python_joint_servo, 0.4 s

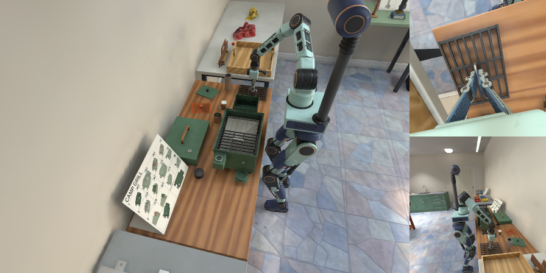R joints 83 62 41 104 -63 41 -5, 325 -377 42, -2 0 -100, 0 100 0, 6. Torso joints 397. Base. Camera 216 1275 1304, 20 -65 -74, -97 -25 -5
arm.servo_j([1.442, 1.078, 0.708, 1.810, -1.094, 0.719, -0.087])
arm.gripper.move(0.006)
torso.move(0.397)
base.move(0.000, 0.000, 0.000)

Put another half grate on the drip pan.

arm.servo_j([1.516, 0.909, 0.862, 1.870, -0.952, 0.849, -0.145])
arm.gripper.move(0.000)
